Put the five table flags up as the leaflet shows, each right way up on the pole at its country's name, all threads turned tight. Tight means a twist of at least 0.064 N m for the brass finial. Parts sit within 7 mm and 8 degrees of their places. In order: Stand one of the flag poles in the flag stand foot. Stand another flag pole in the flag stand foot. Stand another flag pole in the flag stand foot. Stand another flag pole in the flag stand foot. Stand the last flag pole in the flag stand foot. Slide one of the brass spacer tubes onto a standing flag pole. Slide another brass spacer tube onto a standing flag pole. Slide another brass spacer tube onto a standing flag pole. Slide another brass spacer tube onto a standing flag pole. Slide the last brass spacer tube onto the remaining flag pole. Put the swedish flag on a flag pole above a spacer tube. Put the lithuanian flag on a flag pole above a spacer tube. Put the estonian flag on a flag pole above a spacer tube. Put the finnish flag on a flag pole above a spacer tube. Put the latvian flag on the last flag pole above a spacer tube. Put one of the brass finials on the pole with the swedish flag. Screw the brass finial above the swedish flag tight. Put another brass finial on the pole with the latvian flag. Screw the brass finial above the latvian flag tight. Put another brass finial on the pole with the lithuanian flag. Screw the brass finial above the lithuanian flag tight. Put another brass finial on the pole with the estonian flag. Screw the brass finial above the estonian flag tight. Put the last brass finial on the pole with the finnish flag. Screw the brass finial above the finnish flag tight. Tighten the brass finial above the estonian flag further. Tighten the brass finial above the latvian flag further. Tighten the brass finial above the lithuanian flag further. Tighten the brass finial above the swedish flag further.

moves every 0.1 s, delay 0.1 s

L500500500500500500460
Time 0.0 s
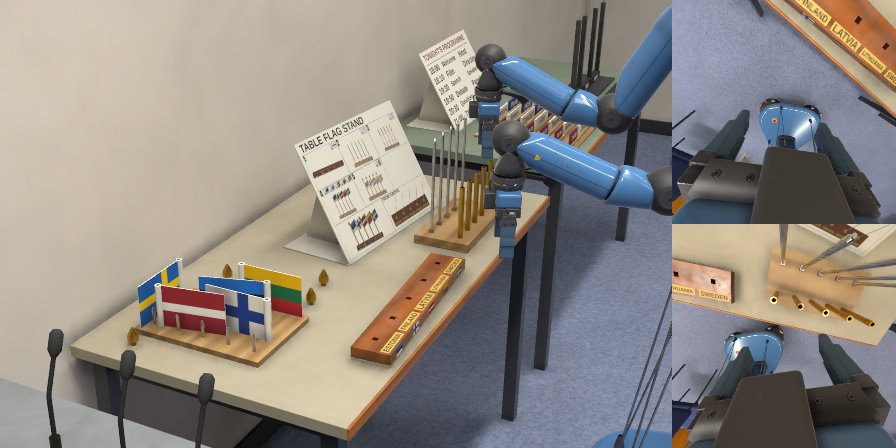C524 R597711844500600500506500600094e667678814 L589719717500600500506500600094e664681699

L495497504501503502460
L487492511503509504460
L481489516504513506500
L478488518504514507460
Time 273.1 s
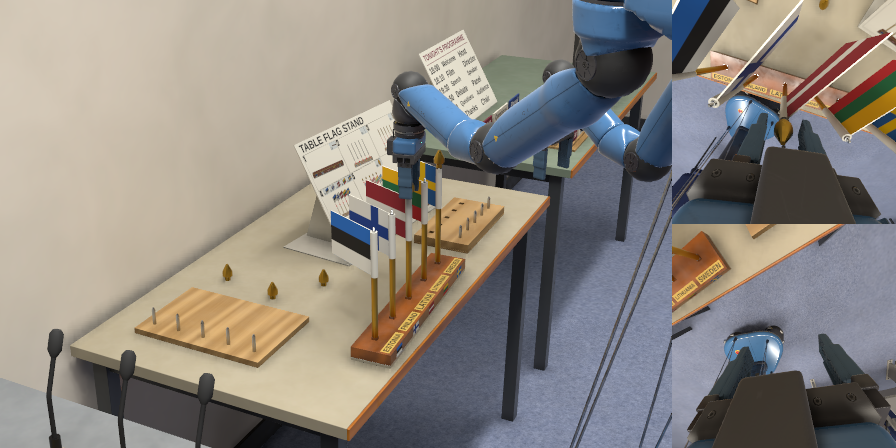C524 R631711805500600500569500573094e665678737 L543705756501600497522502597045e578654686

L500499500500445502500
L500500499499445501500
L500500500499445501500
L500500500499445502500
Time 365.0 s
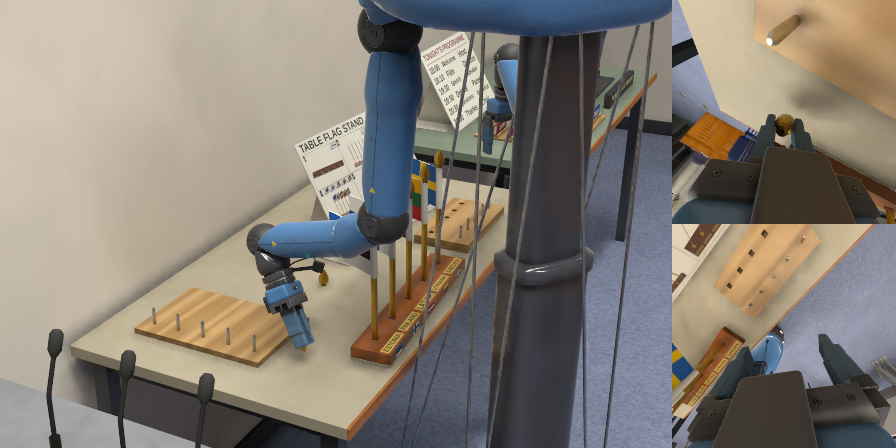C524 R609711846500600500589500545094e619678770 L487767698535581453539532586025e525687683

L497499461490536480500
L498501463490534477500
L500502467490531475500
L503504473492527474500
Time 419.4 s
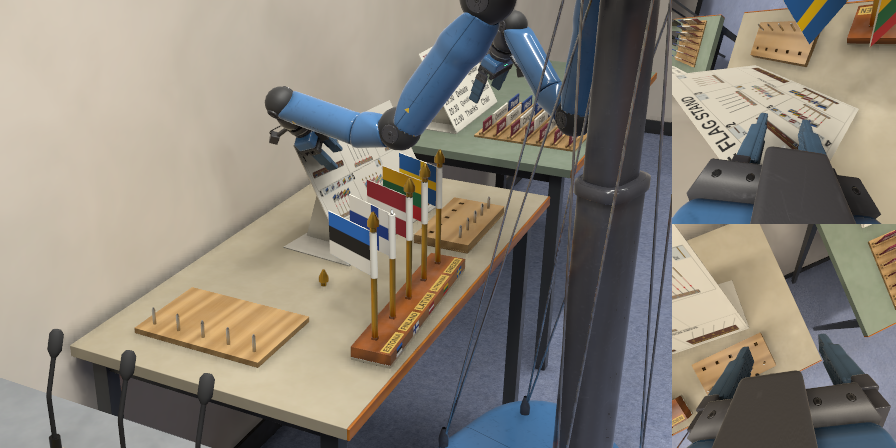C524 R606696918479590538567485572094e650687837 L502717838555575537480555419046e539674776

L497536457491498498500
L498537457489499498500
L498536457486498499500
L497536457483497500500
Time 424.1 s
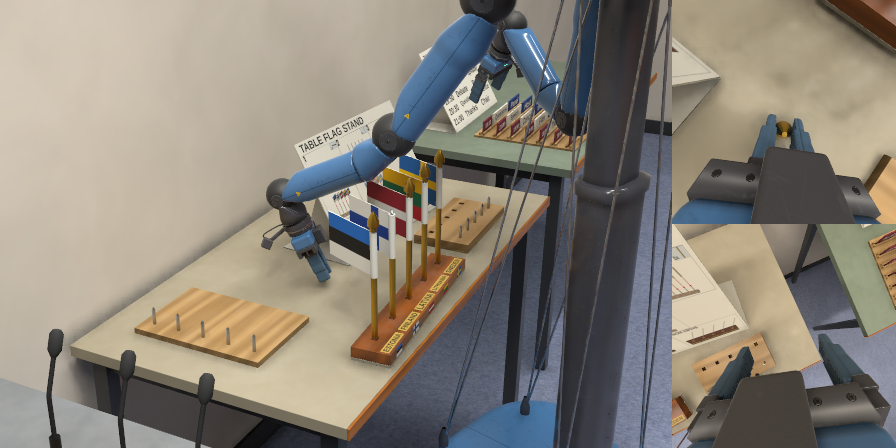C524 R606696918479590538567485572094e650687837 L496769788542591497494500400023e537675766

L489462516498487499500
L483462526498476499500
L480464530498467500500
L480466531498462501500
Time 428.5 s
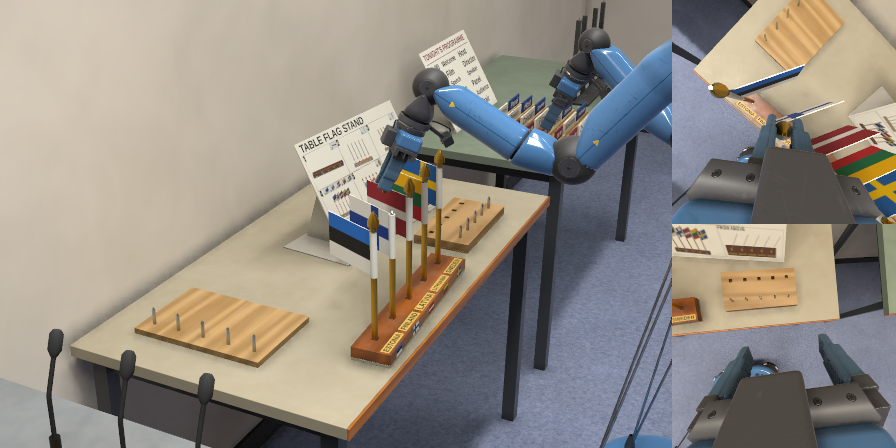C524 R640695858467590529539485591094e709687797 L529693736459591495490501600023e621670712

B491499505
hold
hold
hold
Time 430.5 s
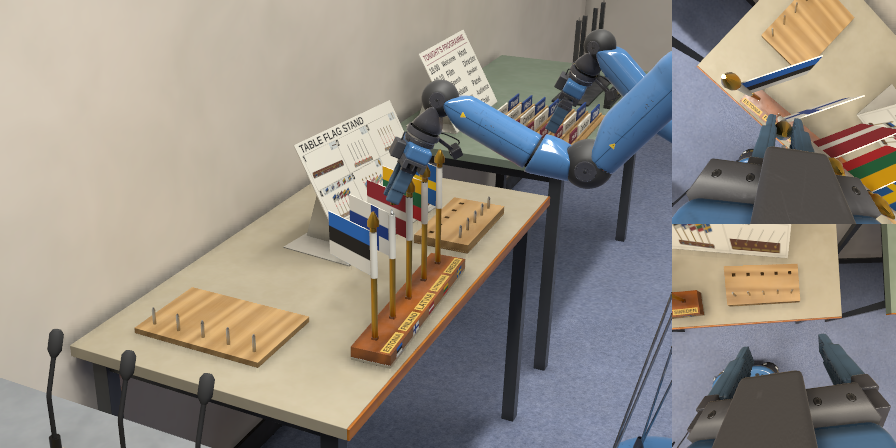C524 R641696855467590528537485592094e712687795 L532698732459591495490501599023e627670709

L497504502
L498506501
L499508500
L500509500
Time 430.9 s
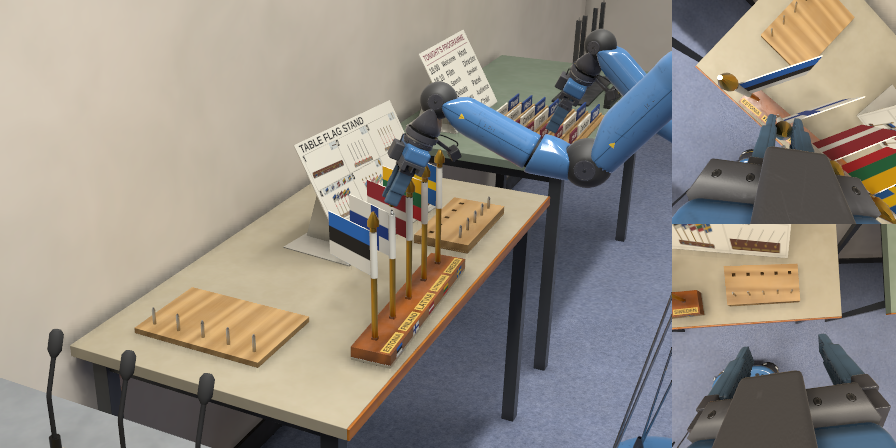C524 R642696855467590528537485592094e712687795 L531699733459591495490501599023e627670709

L501508500
L501505500
hold
hold
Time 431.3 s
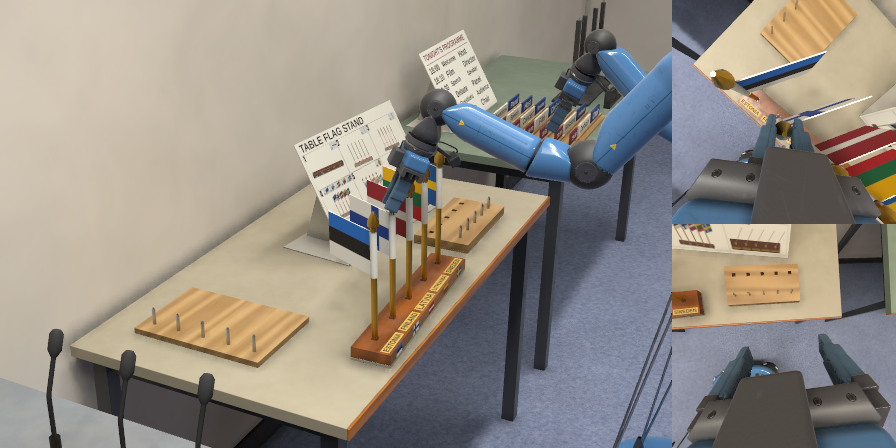C524 R642696855467590528537485592094e712687795 L531703733459591494490502599023e627671709

L500501500
L500501500500502500500
L499501501500513499500
L499501501500525498500
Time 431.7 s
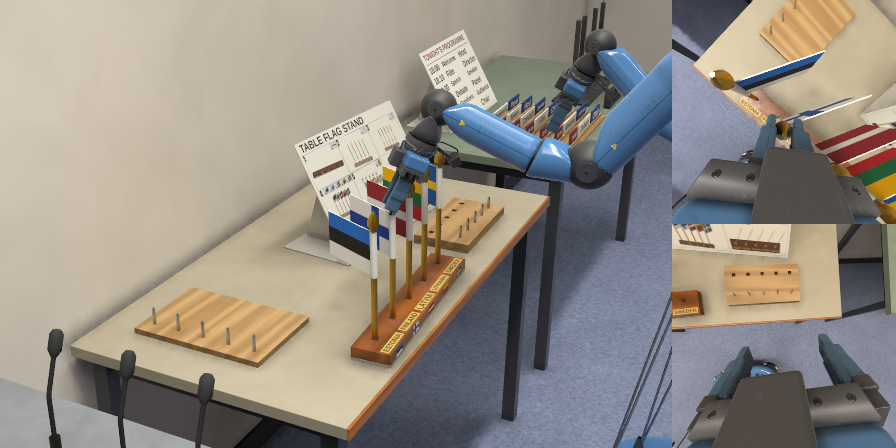C524 R642696855467590528537485592094e712687795 L531703733459591496494502600023e627671709

L500502501500531499500
L500502501500532499500
L500502501500531499500
L501502501500531499500
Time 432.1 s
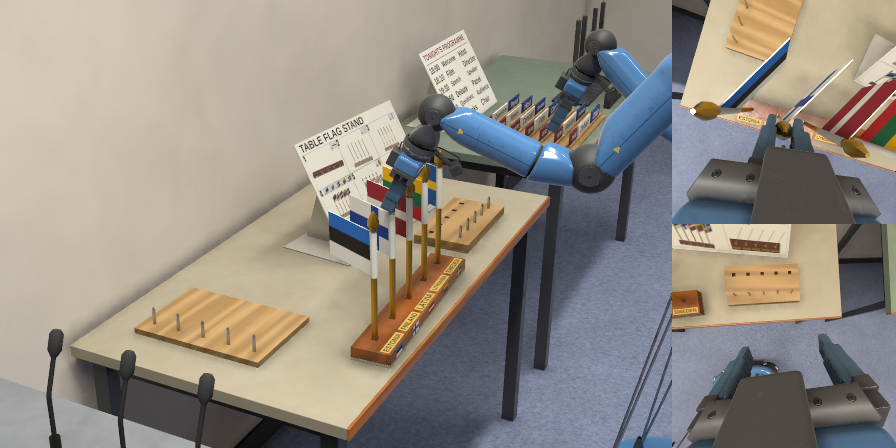C524 R642696855467590528537485592094e712687795 L531703734462592515539501592023e627671705

L501501501500532499500
L501501500500532499500
L501501500500531499500
L501501500500531499500
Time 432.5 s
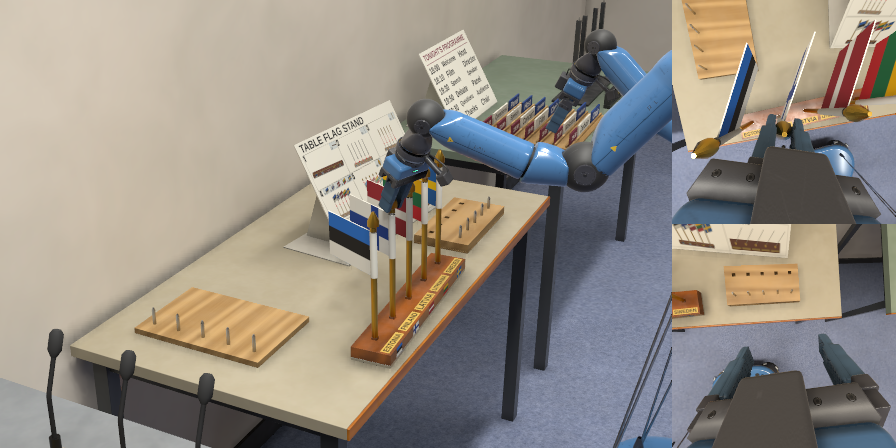C524 R642696855467590528537485592094e712687795 L531703734475592531577500564023e623669701

L501501500500531499500
L501501501500531499500
L502501500500531499500
L502501500500529500500
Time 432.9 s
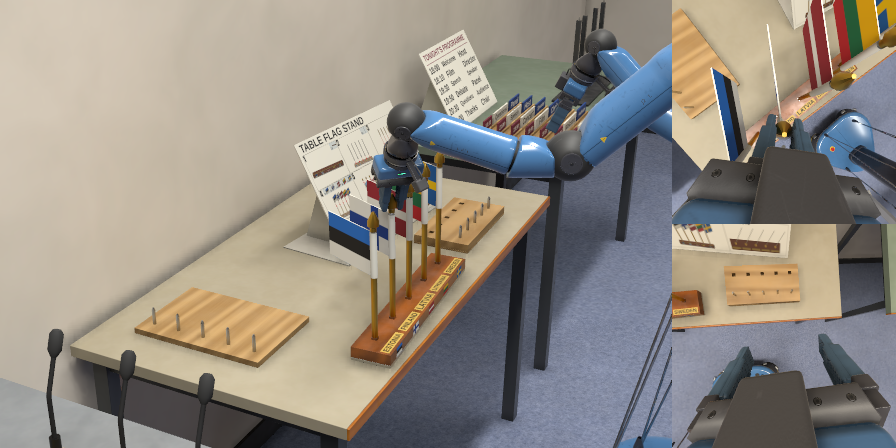C524 R642696855467590528537485592094e712687795 L532703734493592540598498521023e615663700

L501501500500518500500
hold
L500501500500501500500
hold
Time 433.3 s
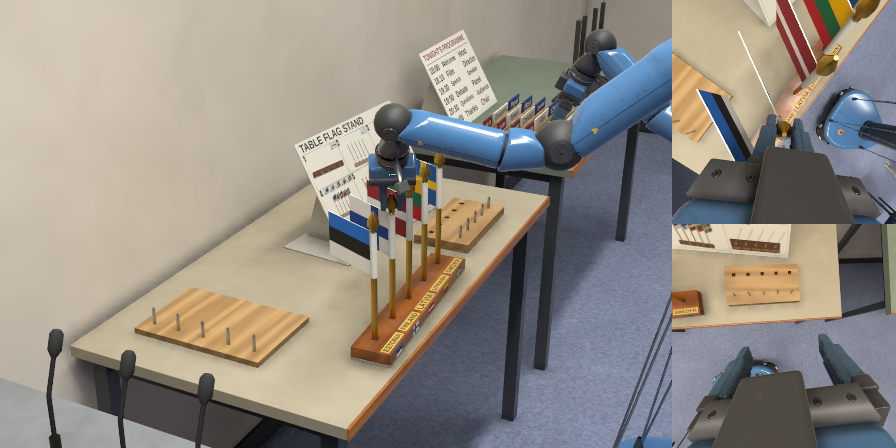C524 R642696855467590528537485592094e712687795 L532703734502591541600498499023e610657699

hold
L499501500500499500523
hold
hold
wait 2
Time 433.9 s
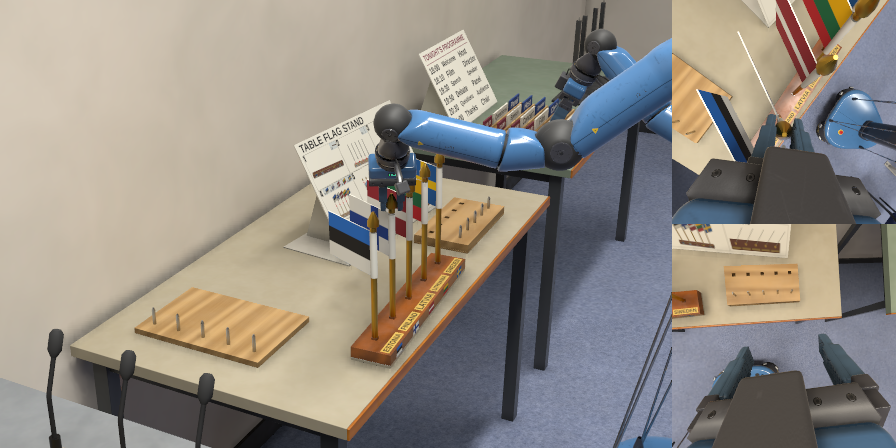C524 R642696855467590528537485592094e712687795 L532703734502591541600498499030e610657699

hold
L500499500499497500500
L499500500495481500500
L499501500491464499500
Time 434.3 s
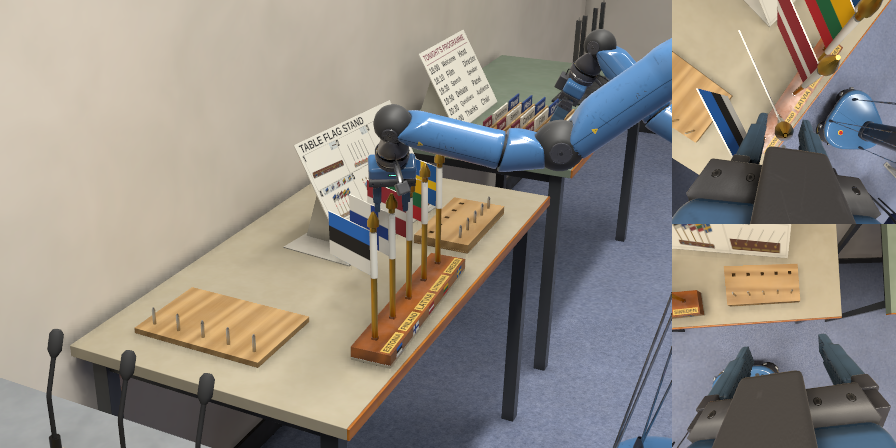C524 R642696855467590528537485592094e712687795 L532703734502592540600498501046e610657700

L500501499490456498500
L499500498490455497500
L499501498491455496500
L499501498493454494500
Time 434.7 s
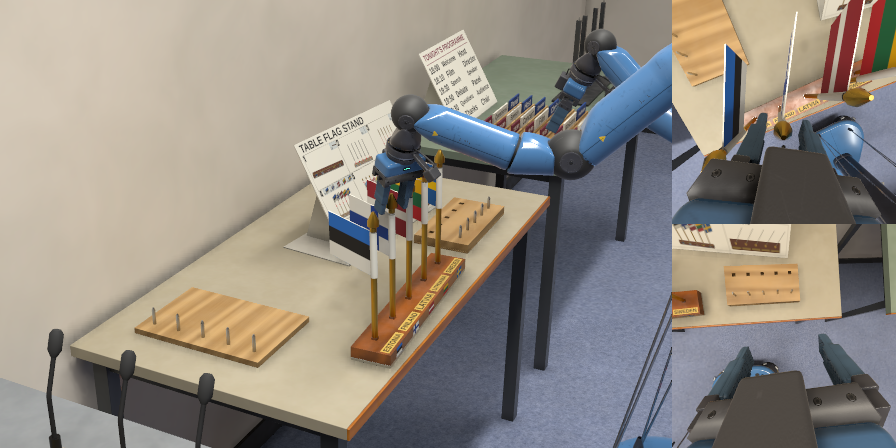C524 R642696855467590528537485592094e712687795 L532704734485596522581499558046e617663704

L500501498494454493500
L500500498495455492500
L502501499497455492500
L502500499499454492500
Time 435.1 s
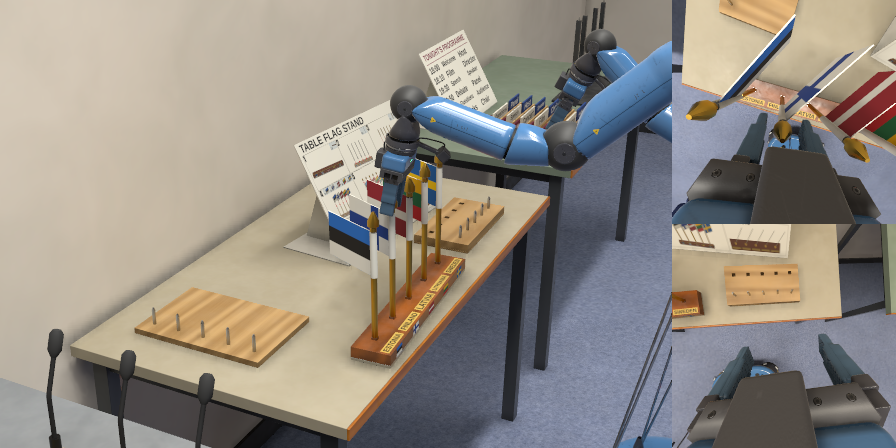C524 R642696855467590528537485592094e712687795 L531704733487599502525501597046e614660709

L502500500500454492500
L501500500501455493500
L501500500502455496500
L501500499501454499500
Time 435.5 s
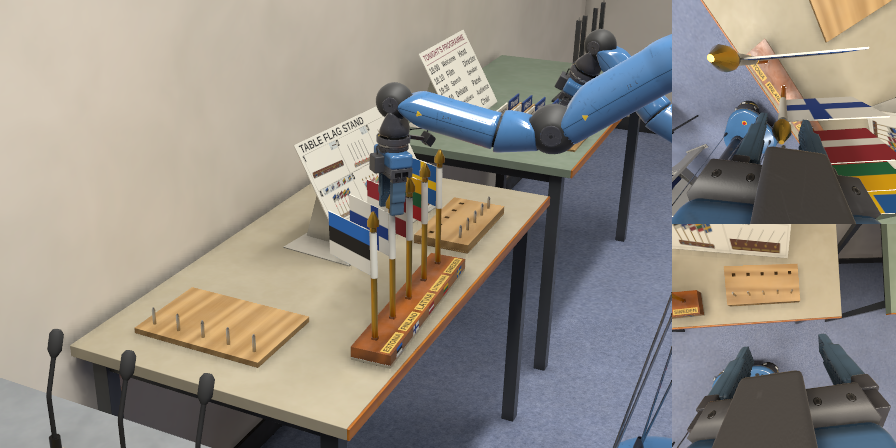C524 R642696855467590528537485592094e712687795 L532705733500600497457503590046e608652711

L501500499500454500500
L500500500499455501500
L500500500499455501500
L500500500499455501500
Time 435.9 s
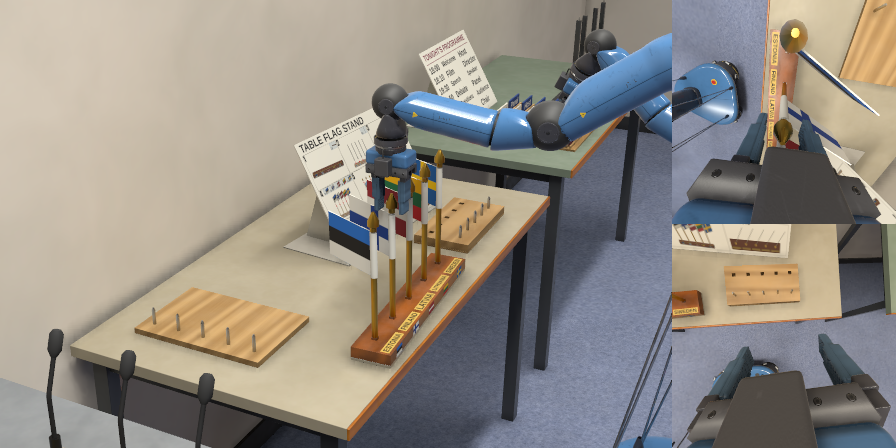C524 R642696855467590528537485592094e712687795 L532705733502600498409503542046e607651711

L500499500499455501500
L500499500499454501500
L500500500499454501500
L500500500499458501460
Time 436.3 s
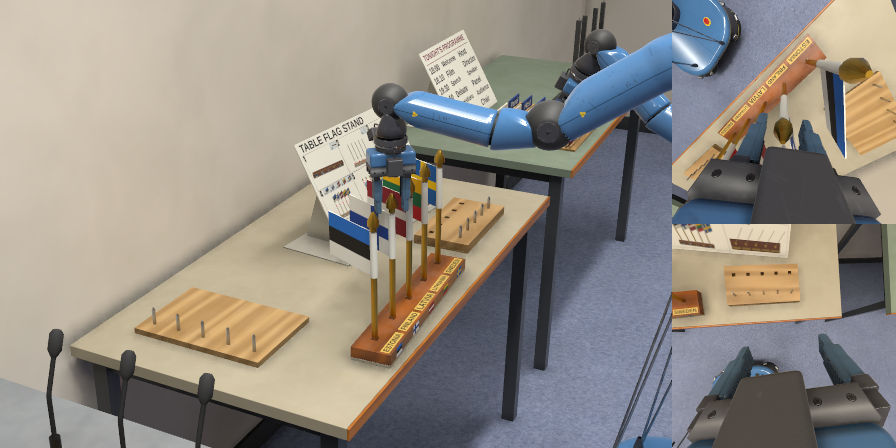C524 R642696855467590528537485592094e712687795 L532705733502600498403502474046e607651711

L501499500499474501460
L501499500500491501460
L500500500500499500500
hold
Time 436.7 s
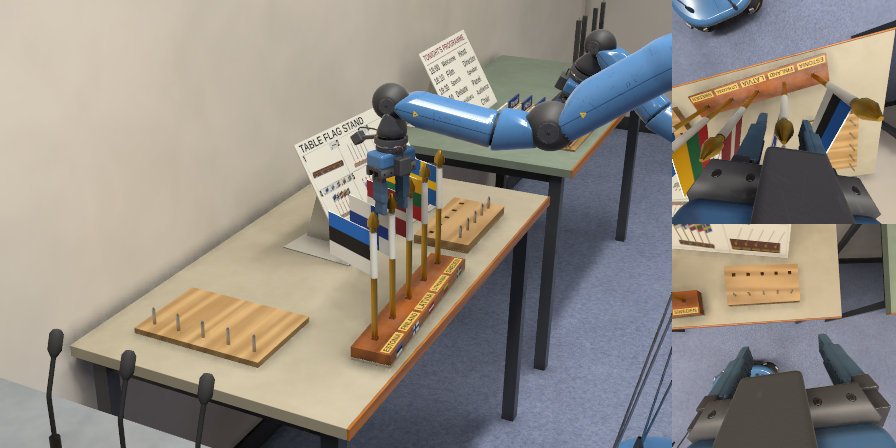C524 R642696855467590528537485592094e712687795 L532704733502600498422500438046e608652711

L500500500500500500466
hold
hold
L500500500500504500500
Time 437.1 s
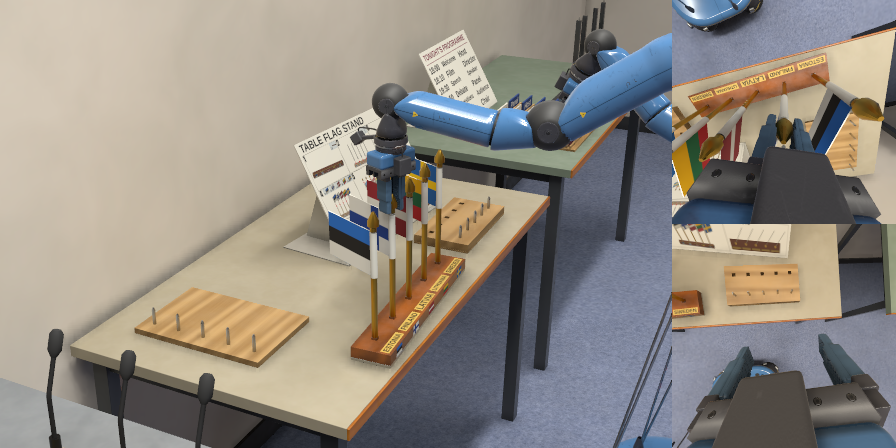C524 R642696855467590528537485592094e712687795 L532704733502600498422500438024e607651711

L500500500500524500500
L500500500501544499500
L500500499501553499500
L500500499501555499500
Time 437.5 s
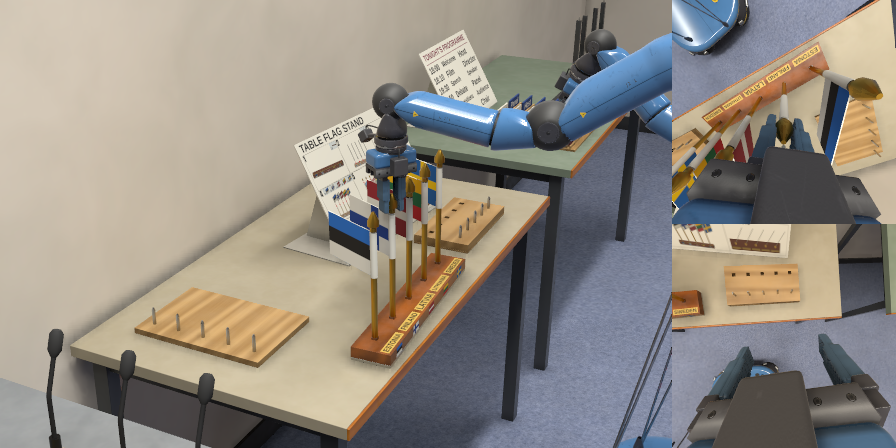C524 R642696855467590528537485592094e712687795 L532704733502600498405501468024e607651711

L500500500501555499500
L500500500501555499500
L500500500501555499500
L500500500501555499500
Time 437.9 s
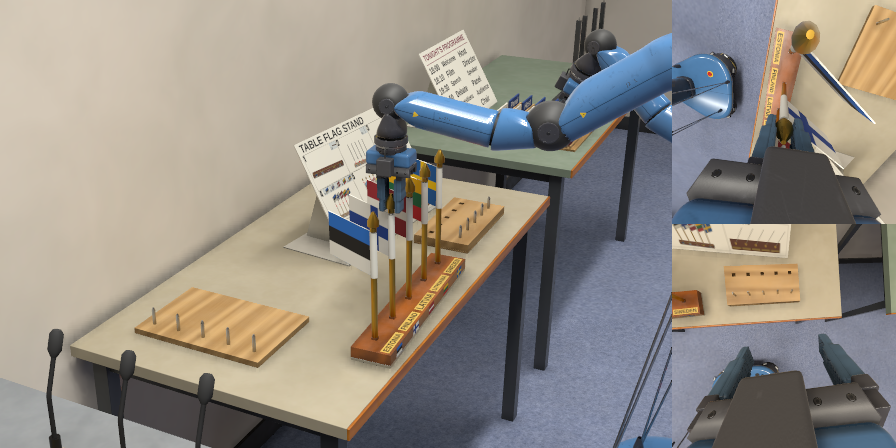C524 R642696855467590528537485592094e712687795 L532705733502600498413503549024e607651711

L500500500501555499500
L500500500501555499500
L500500500501555499500
L500500500501556499500
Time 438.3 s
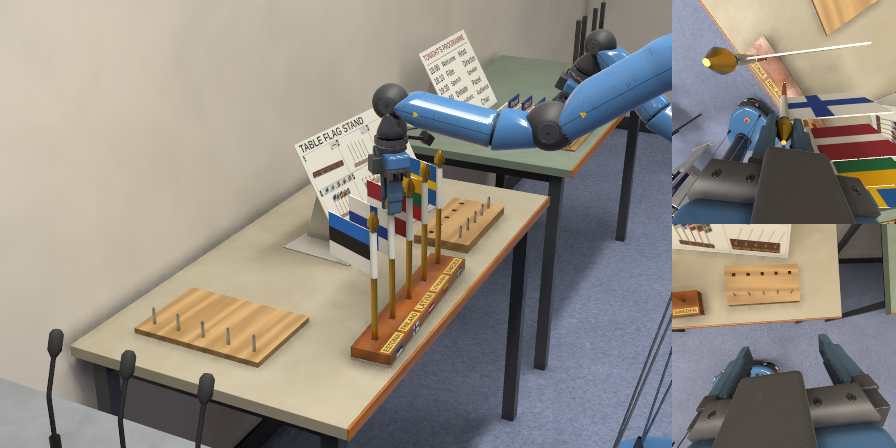C524 R642696855467590528537485592094e712687795 L532705733502600498478502598024e607651711

L500500500501556499500
L500500500501555499500
L500500500501555499500
L500500500501555499500
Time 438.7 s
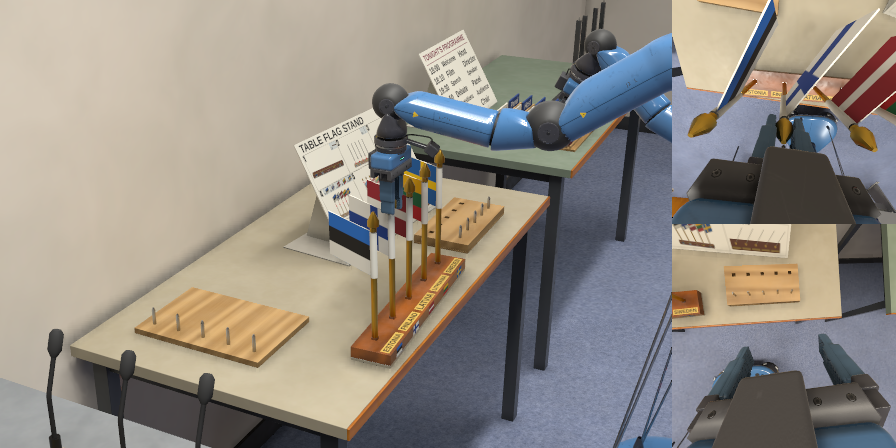C524 R642696855467590528537485592094e712687795 L532705733502600498559500581024e607651711

L500500500501555499500
L500500500501555499500
L500500500501555499500
L500500500501555499500
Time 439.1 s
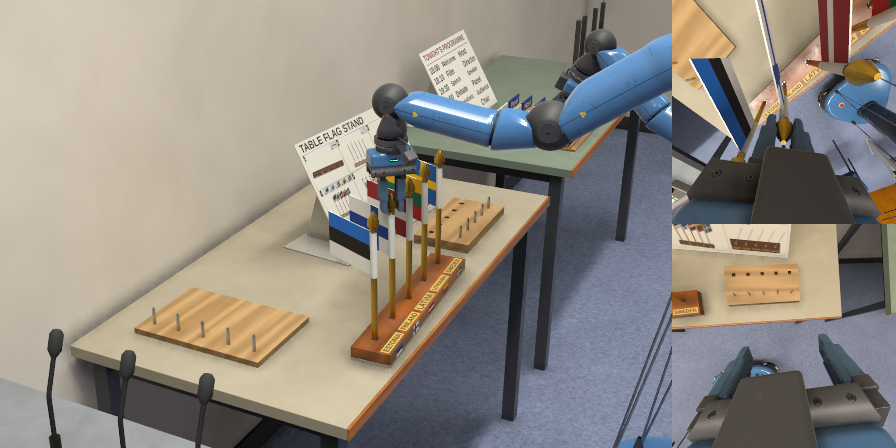C524 R642696855467590528537485592094e712687795 L532705733502600498599498510024e607651711

L500500500501555499500
L500500500501555499500
L500500500501555499500
L500500500501555499500
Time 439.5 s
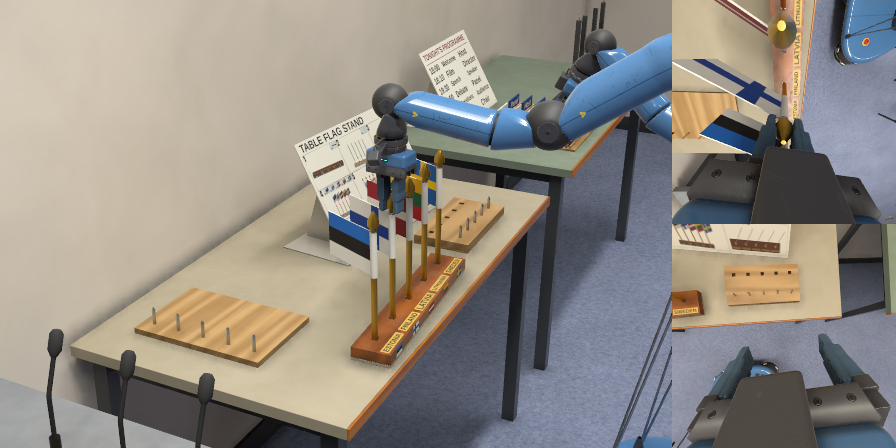C524 R642696855467590528537485592094e712687795 L532705733502600498574497433024e607651711

L500500500501556499500
L500500500501552499500
L500500499501532499500
hold
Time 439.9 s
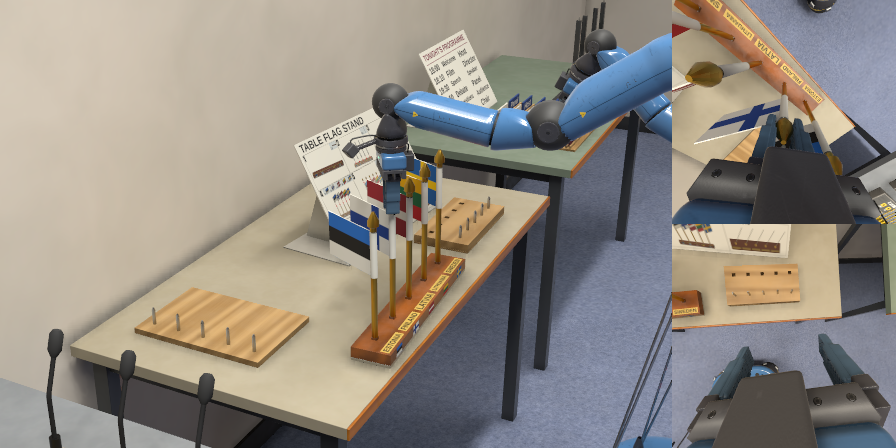C524 R642696855467590528537485592094e712687795 L532705733502600497501497400024e607651711

hold
L500500500500500500500
L500500500500500500522
hold
hold
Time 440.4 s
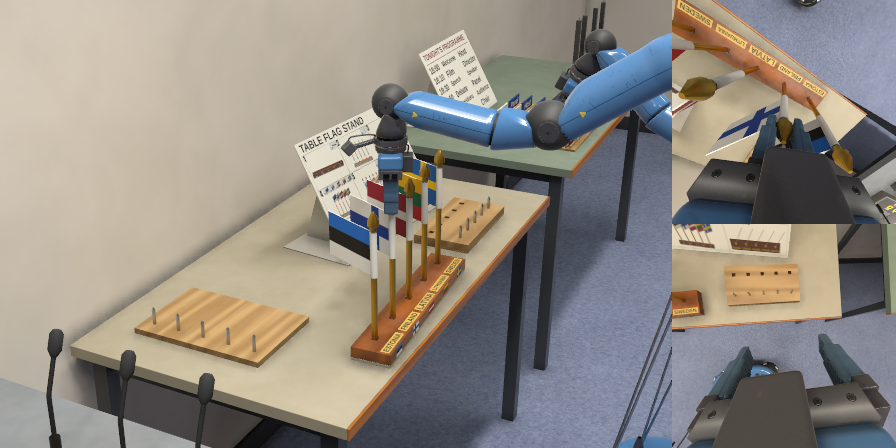C524 R642696855467590528537485592094e712687795 L532705733502600498492498400024e607651711

hold
hold
hold
L501500500500496500500
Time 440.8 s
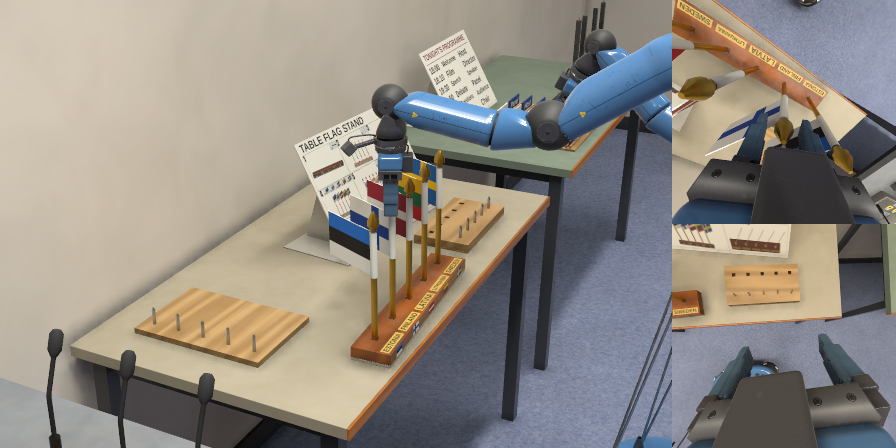C524 R642696855467590528537485592094e712687795 L532705733502600498492498400046e607651711

L501499500499477501500
L501499500499456501500
L500500500499447501500
L500500500499445501500
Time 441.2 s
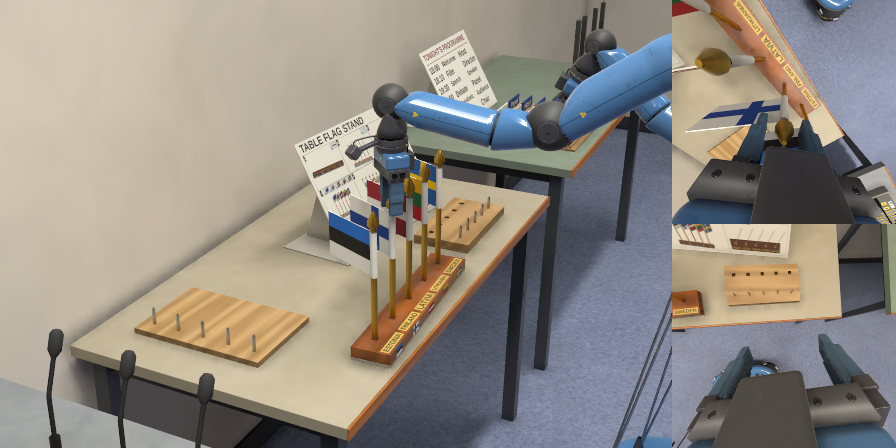C524 R642696855467590528537485592094e712687795 L532705733502600498536497407046e607651711

L500499500499445502500
L500500500499445502500
L501500500499445501500
L501499500499445501500
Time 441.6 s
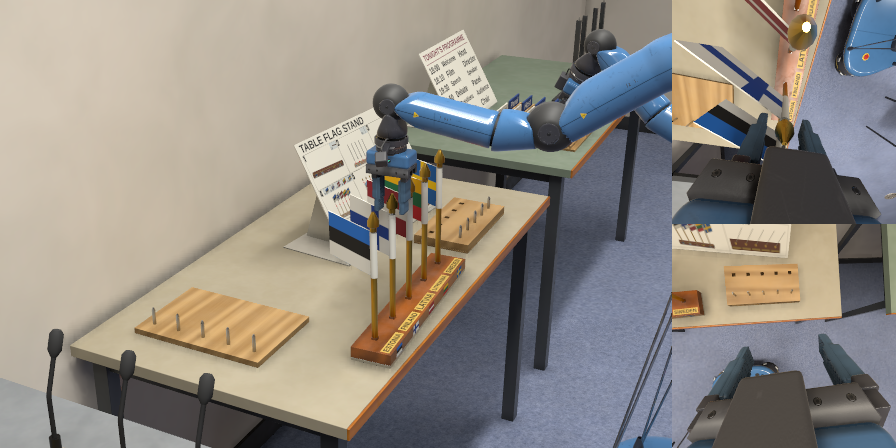C524 R642696855467590528537485592094e712687795 L532705733502600498594498465046e608652711

L500499500499445501500
L500500500499445501500
L500500500499445501500
L500500499499445501500
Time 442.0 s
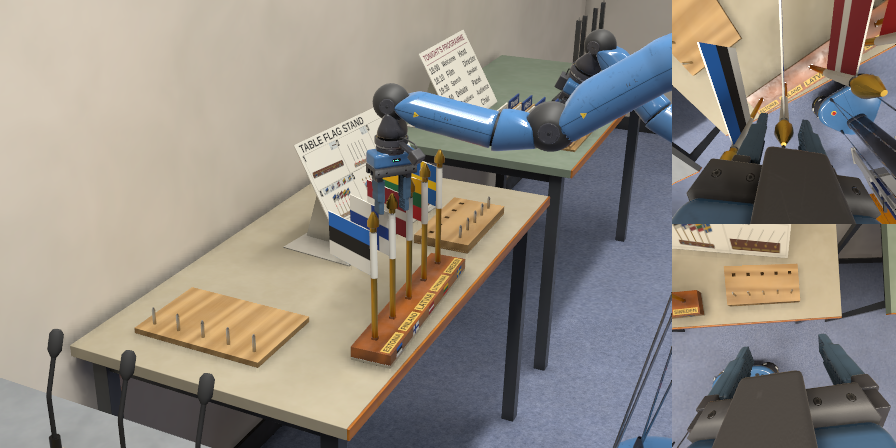C524 R642696855467590528537485592094e712687795 L532705733502600498589499546046e608652711

L500499500499445501500
L500499500499445501500
L501500500499445501500
L501500500499445501500
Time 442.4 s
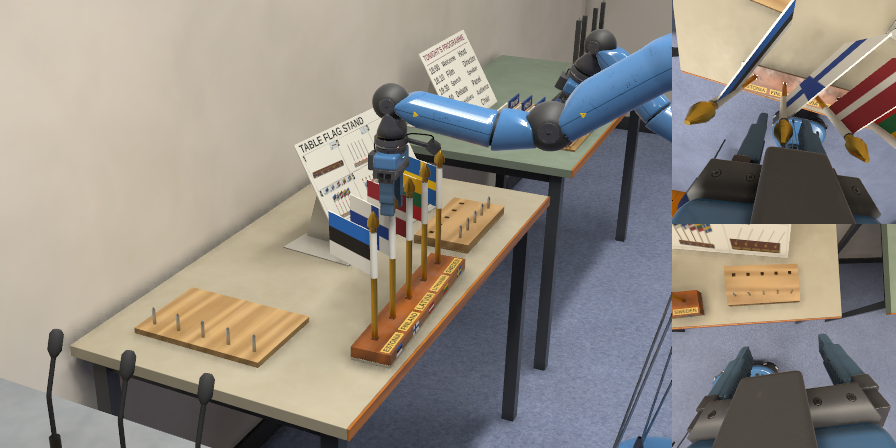C524 R642696855467590528537485592094e712687795 L532705733502600498525502597046e607652711

L500500500499444501500
L500499500499445501500
L500499499499445501500
L500500500499445501500
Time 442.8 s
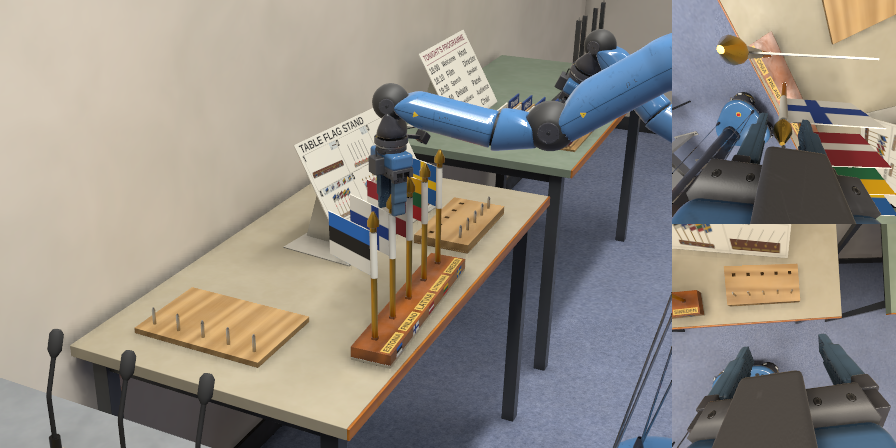C524 R642696855467590528537485592094e712687795 L532705733502600498445503583046e607651711

L500500500499445501500
L500500500498445502500
L500500500498445502500
L501500500499445501500
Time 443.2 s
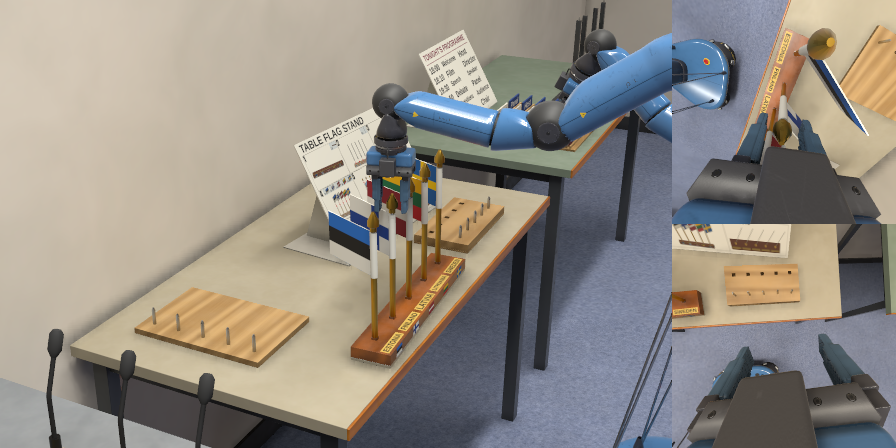C524 R642696855467590528537485592094e712687795 L532705733502600497401502514046e607651711

L501499500500445501500
L500499500499448501460
L500500500499468501460
L500500500500489501460
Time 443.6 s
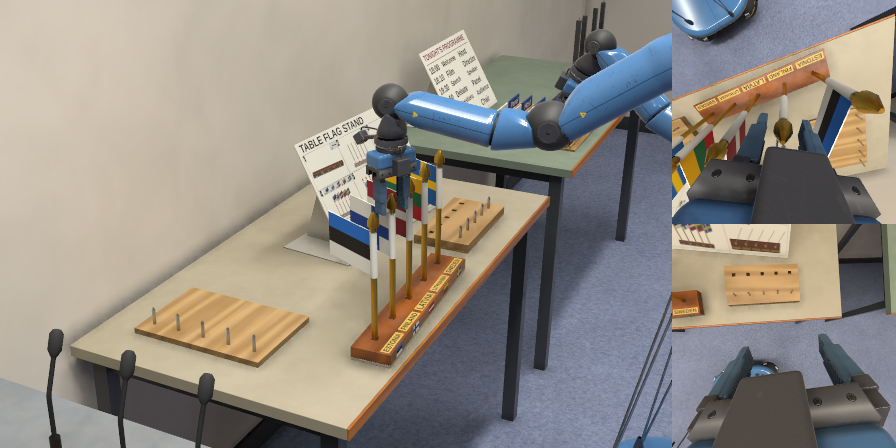C524 R642696855467590528537485592094e712687795 L532705733502600498419501441046e607651711

hold
hold
L500499500500500500464
hold
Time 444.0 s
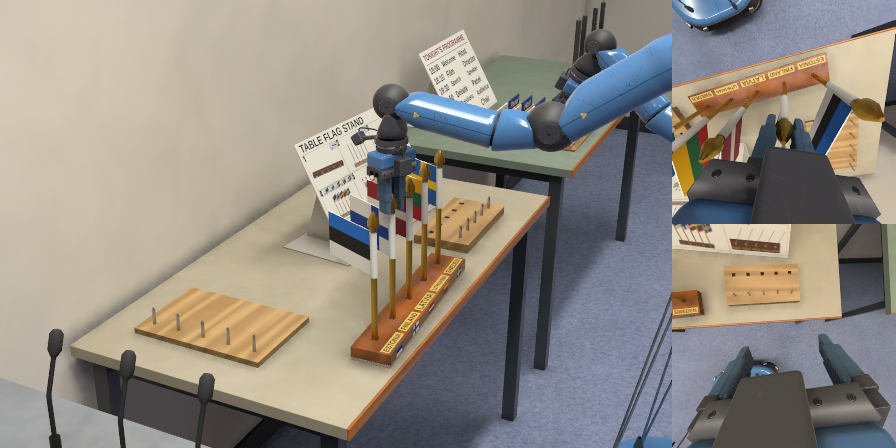C524 R642696855467590528537485592094e712687795 L532705733502600498422500438024e608652711

hold
L501499500500504500500
L501499500500523499500
L500499500501544499500
L500499499501554499500
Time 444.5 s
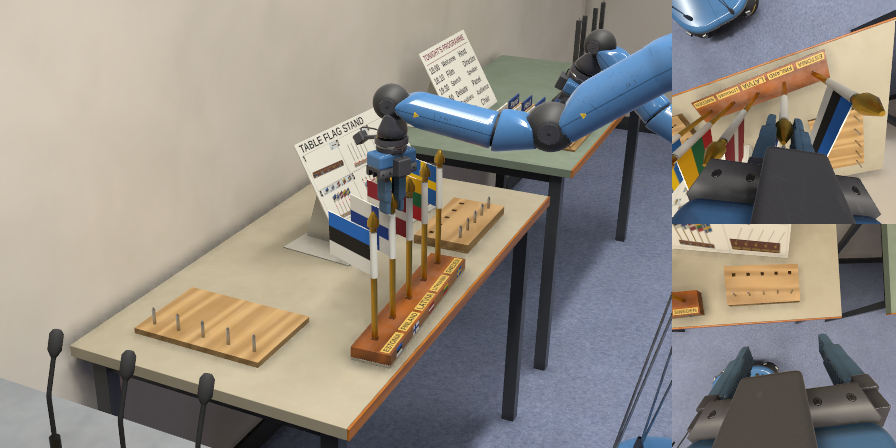C524 R642696855467590528537485592094e712687795 L532705733502600498413501450024e608652711

L500499499501555499500
L500499500501555499500
L500499500501555499500
L500499500501555499500
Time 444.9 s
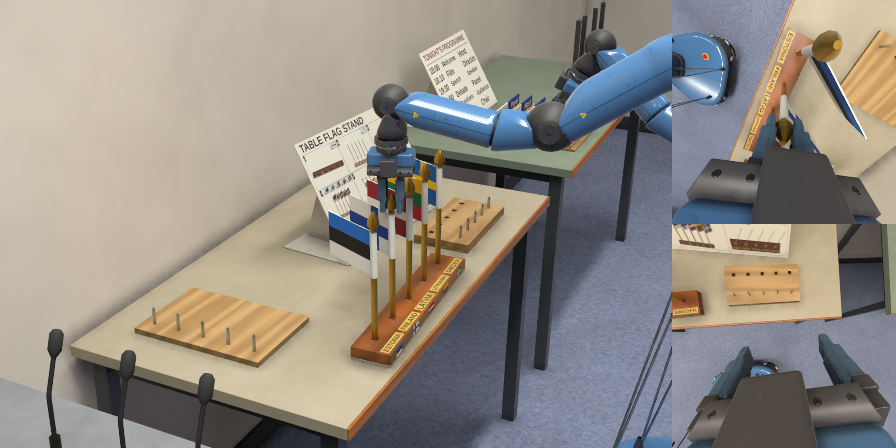C524 R642696855467590528537485592094e712687795 L532705733502600498405502530024e607652711

L500499500501555499500
L501499500501555499500
L501499500501555499500
L500500500501556499500
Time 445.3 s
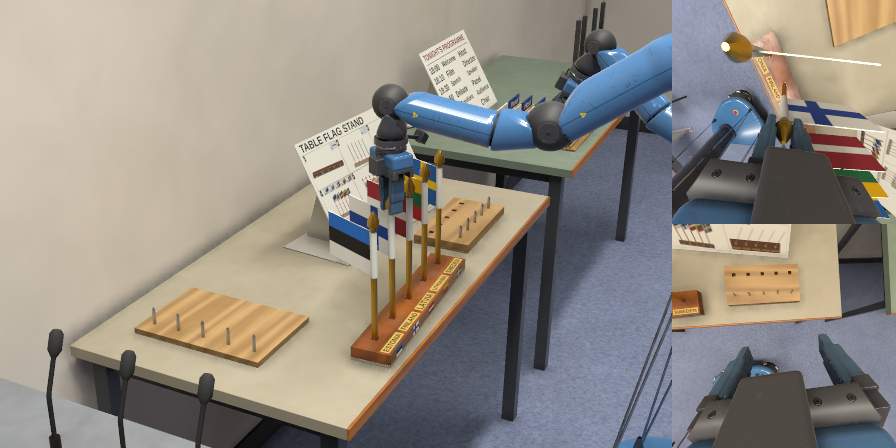C524 R642696855467590528537485592094e712687795 L532705733502600498459503591024e607652711

L500500500501556499500
L500499500501555499500
L500499500501555499500
L500500500501555499500
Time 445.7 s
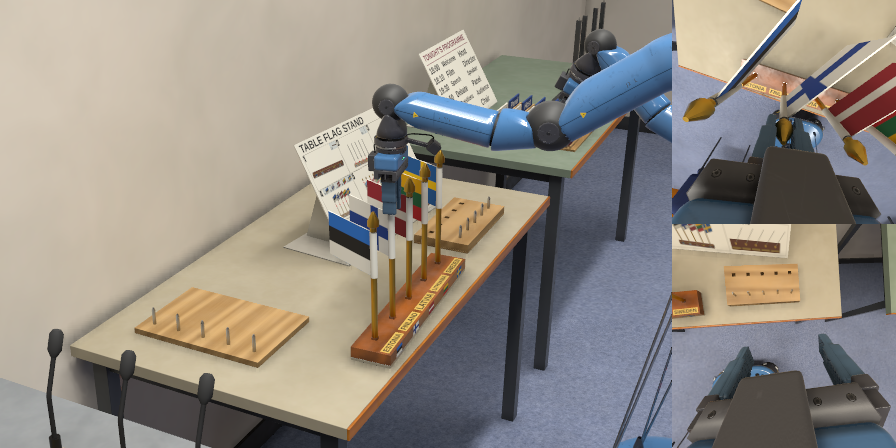C524 R642696855467590528537485592094e712687795 L532705733502600498541501591024e607651711

L500500500501555499500
L500499500501555499500
L500499500501555499500
L500499500501555499500
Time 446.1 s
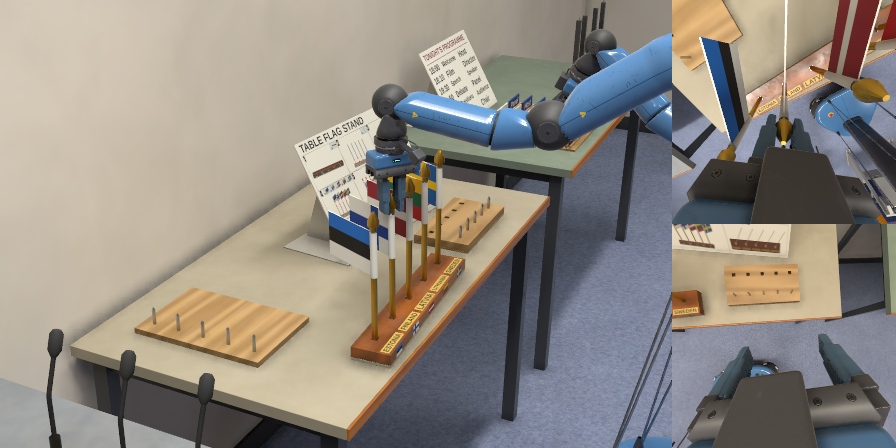C524 R642696855467590528537485592094e712687795 L532705733503600498595498531024e607651711

L500500500501555499500
L501499500501555499500
L501499500501555499500
L500500500501555499500
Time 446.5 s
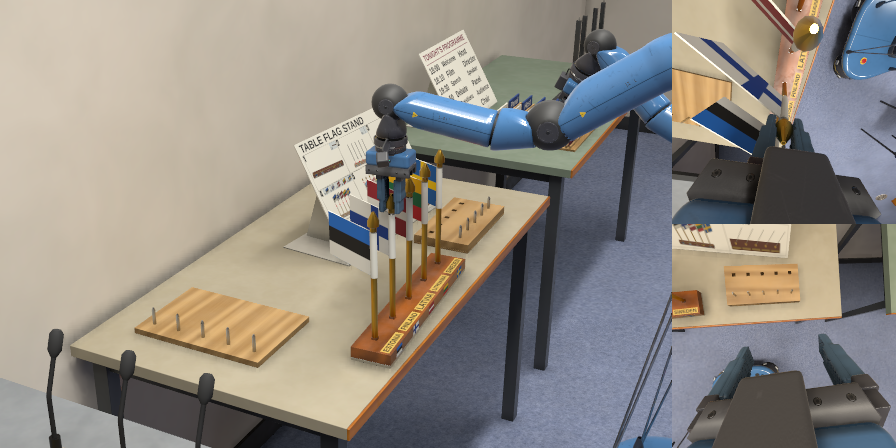C524 R642696855467590528537485592094e712687795 L532705733502600498586497450024e607651711

L500500500501555499500
L500499499502555499500
L500499499501552499500
L500499500501532499500
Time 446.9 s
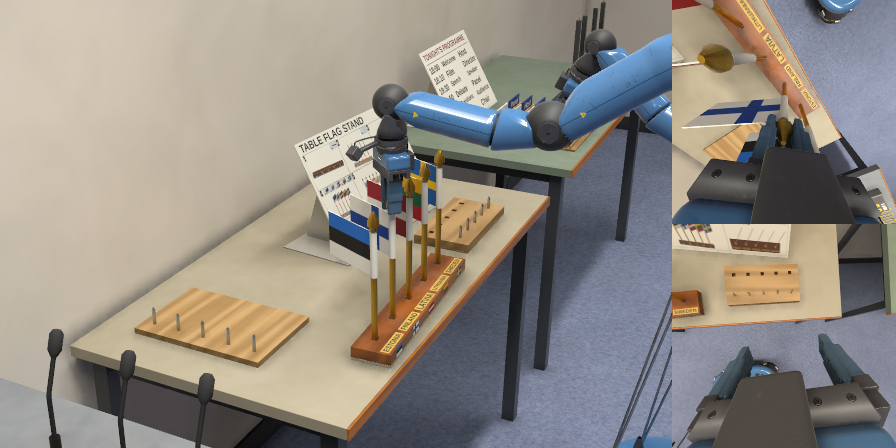C524 R642696855467590528537485592094e712687795 L532705733502600498520497402024e607651711

L501499500500511500500
hold
L501499500500500500500
L500499500500500500522
